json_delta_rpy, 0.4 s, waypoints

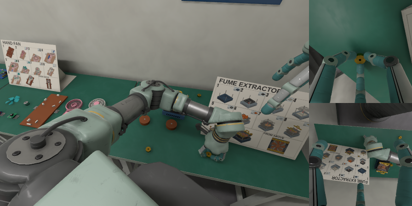R 449 -57 432, 0 0 -100, 0 100 0, 142, tips 0 -82 147, 71 41 147, -71 41 147. L 452 24 33, 0 0 -100, 94 33 0, 19, tips 0 17 146, 16 -9 146, -15 -9 146. Base. Head 38 46. Camera 91 49 645, 54 43 -72, 62 -79 0

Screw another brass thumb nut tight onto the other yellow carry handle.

{"right": {"position": {"x": -0.4, "y": -0.1, "z": 0.2}}, "left": {"position": {"x": 20.0, "y": 38.1, "z": 46.0}, "rotation": {"roll": 0.0, "pitch": 0.0, "yaw": 17.8}, "grip": 0.03, "thumb": {"thumb_x": 0.0, "thumb_y": -6.1, "thumb_z": -2.7}, "index": {"index_x": -7.6, "index_y": 4.0, "index_z": -3.7}, "middle": {"middle_x": 7.9, "middle_y": 4.7, "middle_z": -4.0}}, "base": {"forward": 0.1, "left": -0.1, "turn_left": 0.0}}
